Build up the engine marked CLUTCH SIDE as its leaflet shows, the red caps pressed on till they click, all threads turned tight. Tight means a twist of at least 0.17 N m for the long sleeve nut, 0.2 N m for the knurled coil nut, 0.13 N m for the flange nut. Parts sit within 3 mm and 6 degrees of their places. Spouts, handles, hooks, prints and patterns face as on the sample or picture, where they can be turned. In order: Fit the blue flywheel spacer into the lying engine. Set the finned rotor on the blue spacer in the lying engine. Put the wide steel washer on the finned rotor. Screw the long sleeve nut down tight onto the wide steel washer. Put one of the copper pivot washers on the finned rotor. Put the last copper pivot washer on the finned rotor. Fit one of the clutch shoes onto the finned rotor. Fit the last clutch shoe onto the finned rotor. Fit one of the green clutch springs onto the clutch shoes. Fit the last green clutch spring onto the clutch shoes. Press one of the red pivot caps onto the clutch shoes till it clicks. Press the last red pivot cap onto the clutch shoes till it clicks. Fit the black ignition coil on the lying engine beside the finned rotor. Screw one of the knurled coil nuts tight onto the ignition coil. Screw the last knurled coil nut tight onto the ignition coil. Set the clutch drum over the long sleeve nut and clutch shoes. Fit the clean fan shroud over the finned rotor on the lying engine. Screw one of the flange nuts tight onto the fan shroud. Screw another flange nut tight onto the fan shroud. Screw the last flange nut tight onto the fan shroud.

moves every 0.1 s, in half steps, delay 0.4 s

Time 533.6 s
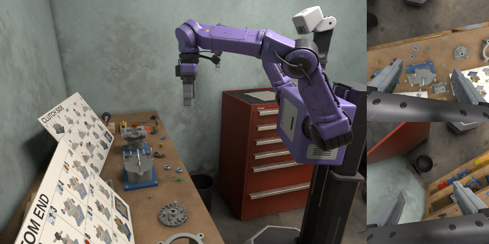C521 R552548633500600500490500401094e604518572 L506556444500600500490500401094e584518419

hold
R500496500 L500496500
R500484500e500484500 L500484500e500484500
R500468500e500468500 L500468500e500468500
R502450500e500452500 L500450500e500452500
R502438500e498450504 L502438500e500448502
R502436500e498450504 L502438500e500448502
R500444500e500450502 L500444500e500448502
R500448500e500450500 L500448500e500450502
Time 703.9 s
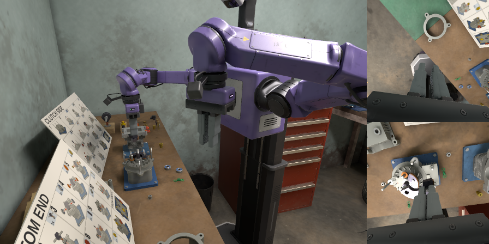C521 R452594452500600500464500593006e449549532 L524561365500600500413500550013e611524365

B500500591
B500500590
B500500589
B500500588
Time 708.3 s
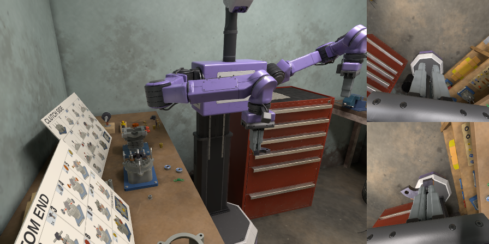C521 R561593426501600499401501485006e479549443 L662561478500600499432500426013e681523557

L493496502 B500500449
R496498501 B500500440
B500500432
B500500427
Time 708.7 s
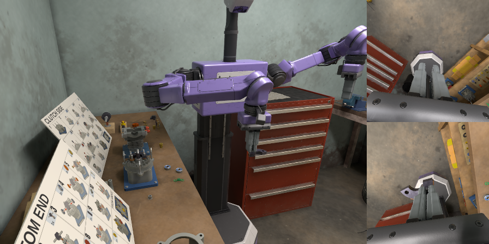C521 R554594425500600500400500491006e471549448 L658561470500600500428500431013e681523547

R498500500 L498500500 B500500422
B500500419
B500500417
B500500417
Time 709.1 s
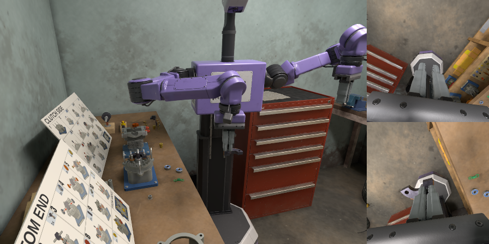C521 R531594426500600500400500509006e453549465 L642561452500600500417500445013e679523522

B500500418
R500498502 B500500421
B500500426
B500500432
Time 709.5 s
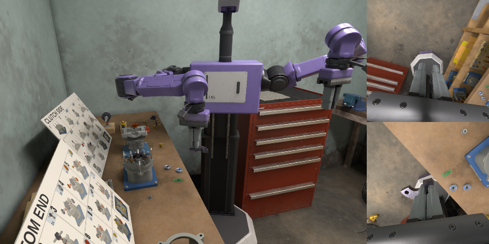C521 R503594434500600500405500532006e436549490 L616561434500600500406500466013e668523493

B500500440
B500500449
R502500499 B500500458
L503500501 B500500469
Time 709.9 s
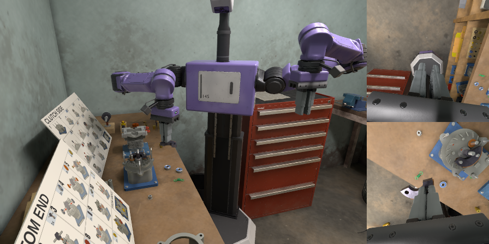C521 R478594448500600500415500552006e426549516 L589561422500600500401500487013e653523468

R504500498 B500500480
L503500501 B500500491
L504500500
hold
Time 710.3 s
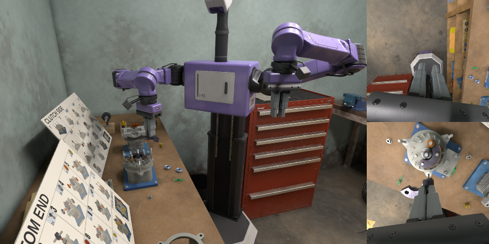C521 R464594459500600500423500564006e423549533 L570561418500600500400500502013e642523456

hold
R500498500
hold
hold
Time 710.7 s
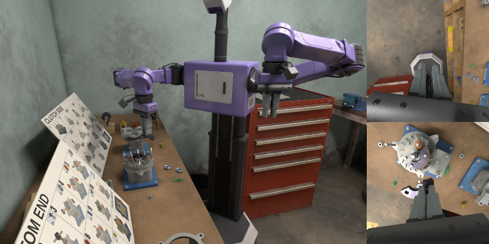C521 R462594461500600500425500566006e423549534 L567561417500600500400500504013e641523454

hold
R500500496500516500500
R499500491500534500500
R497500483500560500500
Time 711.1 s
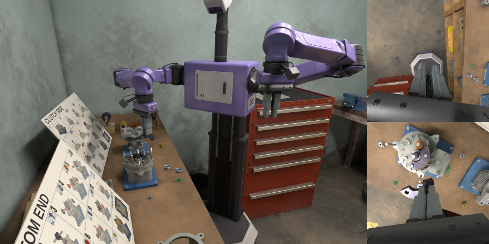C521 R462594461500600500424500566006e423549534 L567561417500600500400500504013e641523454

R495500480500578500500e507478489
R495500475500592500500e510478485
R495500473500596500500e512480481
R495500473498600501500e511476484
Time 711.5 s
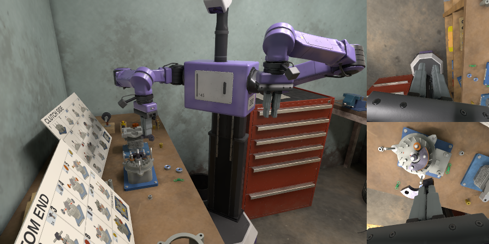C521 R462594460500600500433500574006e423548534 L567561417500600500400500504013e641523454

R495502473498600501500e513474483
R495502473498600501500e512474486
R495502473500600500500e517472481
R495500473500602500500e517474481
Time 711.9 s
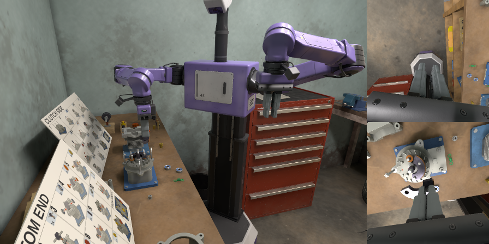C521 R461594455500600500482500598006e425544531 L567561417500600500400500504013e641523454

R495500473500602500500e518472483
R495500473500600500500e518476483
R495500473500600500500e519476482
R495500473500600500500e520476483
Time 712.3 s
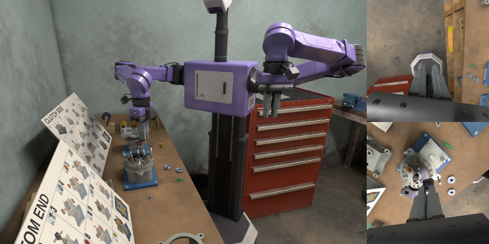C521 R461595450500600500549500587006e428538527 L567561417500600500400500504013e641523454

R495500473498600501500e522476482
R494500474498598501500e522478482
R495500475500594500500e522480482
R495500480499578498500
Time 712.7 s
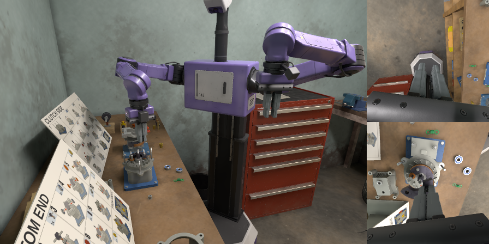C521 R460595445500600500587500549006e430535524 L567561417500600500400500504013e641523454

R497500483499560498500
R499500491498534501500
hold
R500500500500504500500
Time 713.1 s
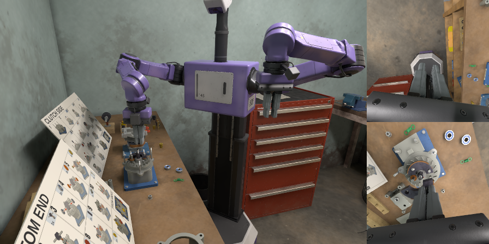C521 R459595440500600500599500486006e435530520 L567561417500600500400500504013e641523454

hold
hold
R501514502
R501530502
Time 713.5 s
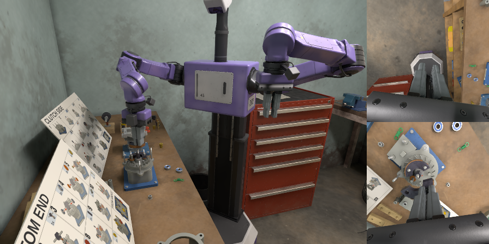C521 R459595439500600500596500471006e436529519 L567561417500600500400500504013e641523454

R499544503
R498548501e496526493
R500540500e495524496
R500534500
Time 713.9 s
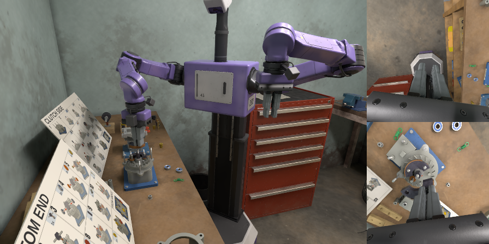C521 R459597439500600500596500471006e436530519 L567561417500600500400500504013e641523454

R500526500
R500530500
R500528500
R500524500
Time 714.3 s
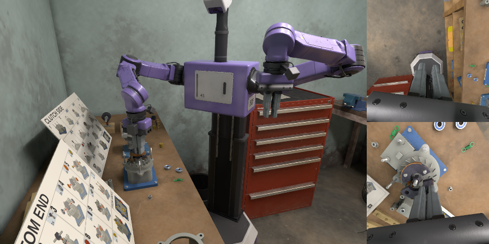C521 R459605439500600500596500471006e436534518 L567561417500600500400500504013e641523454

R500516500
hold
hold
R499502503501500502510
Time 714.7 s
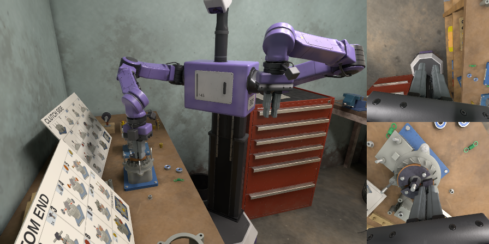C521 R459610439500600500596500471006e436536518 L567561417500600500400500504013e641523454

R499502503500500500507
hold
hold
hold
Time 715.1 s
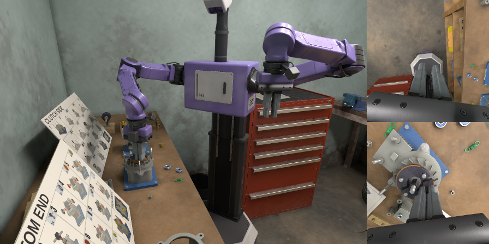C521 R459611439500600500596500471016e436536518 L567561417500600500400500504013e641523454

R500500500
hold
hold
R500476500
